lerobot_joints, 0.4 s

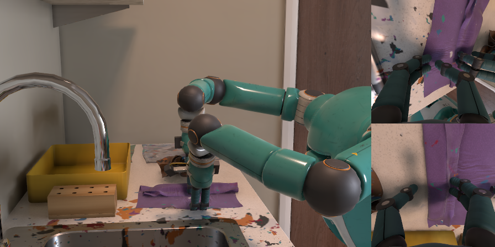R joints 119 46 -75 96 100 -91 -14, 491 -36 19, -1 0 -100, 0 100 0, 64, tips 0 -40 145, 12 41 147, -12 41 146. L joints 90 69 -50 108 -74 73 -33, 496 99 21, 1 -53 -85, -1 -85 53, 6, tips 0 12 145, 12 -11 147, -12 -11 147. Torso joints 392. Base. Camera 637 1159 412, -11 -98 -18, -99 11 -1
{"right_j1.pos": 118.9, "right_j2.pos": 46.4, "right_j3.pos": -75.3, "right_j4.pos": 96.0, "right_j5.pos": 100.1, "right_j6.pos": -91.5, "right_j7.pos": -14.0, "right_grip.pos": 50, "right_thumb_x.pos": 0.0, "right_thumb_y.pos": -40.1, "right_thumb_z.pos": 145.4, "right_index_x.pos": 11.5, "right_index_y.pos": 40.8, "right_index_z.pos": 146.9, "right_middle_x.pos": -11.5, "right_middle_y.pos": 40.6, "right_middle_z.pos": 146.3, "left_j1.pos": 90.0, "left_j2.pos": 68.7, "left_j3.pos": -49.7, "left_j4.pos": 107.6, "left_j5.pos": -73.6, "left_j6.pos": 72.9, "left_j7.pos": -32.5, "left_grip.pos": 5, "left_thumb_x.pos": 0.0, "left_thumb_y.pos": 12.0, "left_thumb_z.pos": 145.1, "left_index_x.pos": 11.5, "left_index_y.pos": -11.1, "left_index_z.pos": 146.8, "left_middle_x.pos": -11.5, "left_middle_y.pos": -11.2, "left_middle_z.pos": 146.5, "t1.pos": 392.0, "forward.pos": 0.0, "left.pos": 0.0, "turn_left.pos": 0.0}

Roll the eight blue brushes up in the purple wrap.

{"right_j1.pos": 118.9, "right_j2.pos": 45.6, "right_j3.pos": -75.2, "right_j4.pos": 95.5, "right_j5.pos": 100.0, "right_j6.pos": -91.4, "right_j7.pos": -13.8, "right_grip.pos": 43, "right_thumb_x.pos": 0.0, "right_thumb_y.pos": -33.9, "right_thumb_z.pos": 145.2, "right_index_x.pos": 11.5, "right_index_y.pos": 35.5, "right_index_z.pos": 146.6, "right_middle_x.pos": -11.5, "right_middle_y.pos": 36.0, "right_middle_z.pos": 146.2, "left_j1.pos": 89.8, "left_j2.pos": 68.7, "left_j3.pos": -49.8, "left_j4.pos": 107.5, "left_j5.pos": -73.7, "left_j6.pos": 72.8, "left_j7.pos": -32.7, "left_grip.pos": 10, "left_thumb_x.pos": 0.0, "left_thumb_y.pos": 12.1, "left_thumb_z.pos": 145.1, "left_index_x.pos": 11.5, "left_index_y.pos": -15.3, "left_index_z.pos": 148.3, "left_middle_x.pos": -11.5, "left_middle_y.pos": -18.6, "left_middle_z.pos": 148.4, "t1.pos": 391.8, "forward.pos": -0.1, "left.pos": 0.2, "turn_left.pos": 0.0}
